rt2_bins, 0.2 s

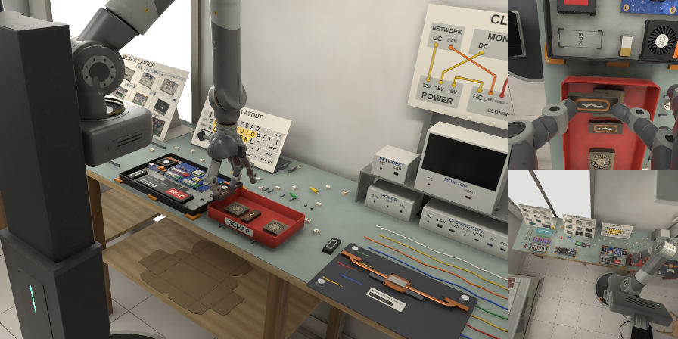R 390 -122 99, 0 0 -100, 100 -3 0, 43, tips 0 -33 176, 30 100 175, 0 34 178, -30 99 174. Base. Camera -566 -876 768, 74 50 -45, 59 -81 6

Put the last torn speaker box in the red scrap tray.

0 137 93 128 128 128 128 207 128 128 128 128 128 128 128 128 128 128 126 129 128 128 128
